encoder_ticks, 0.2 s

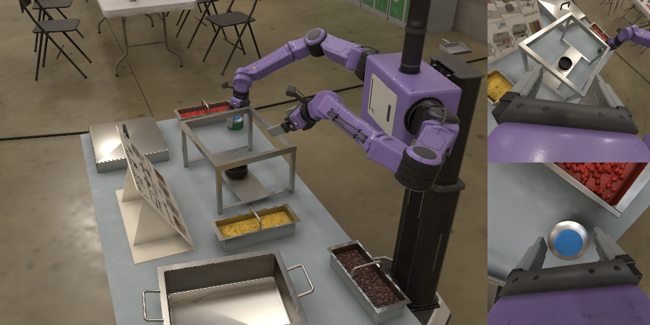R joints 106 70 43 71 82 60 20, 519 -600 48, 17 -14 -97, -61 -79 0, 90. L joints 99 58 93 130 66 49 28, 469 22 342, 47 -69 -55, -72 -66 21, 94. Torso joints 735. Base. Camera 833 1437 1092, -14 -84 -52, -98 18 -2
3251,2847,2535,2854,2986,2729,2278,90,3179,2705,3107,3530,2802,2604,2371,94,735,0,0,2048

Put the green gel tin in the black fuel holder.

3253,2849,2535,2854,2986,2730,2270,57,3180,2705,3107,3530,2801,2604,2371,94,735,0,0,2048
